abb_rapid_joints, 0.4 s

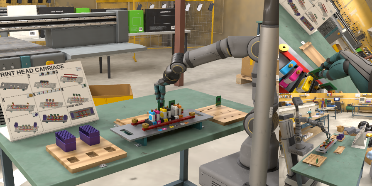R joints -23 -4 3 115 -37 38 51, 468 135 961, 9 -7 -99, 99 -6 9, 0, tips 13 33 105, 21 42 105, 4 43 105. Torso joints 431. Base. Camera -693 1029 1390, 80 -54 -26, -56 -83 -1
MoveAbsJ [-22.8,-4.0,3.3,114.6,-36.8,38.3,51.3], vmax, fine, tool0;
g_MoveTo 0.0;
Set_thumb [12.6,33.3,105.0];
Set_index [21.4,41.6,105.1];
Set_middle [3.9,43.5,105.5];
Set_torso [431.4];
Set_base [0.0,0.0,0.0];

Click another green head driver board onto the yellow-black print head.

MoveAbsJ [-23.2,-2.6,4.2,113.2,-39.1,41.0,53.0], vmax, fine, tool0;
Set_thumb [16.4,52.4,97.0];
Set_index [17.0,31.5,100.4];
Set_middle [4.1,34.7,100.7];
Set_base [-0.2,0.0,0.0];
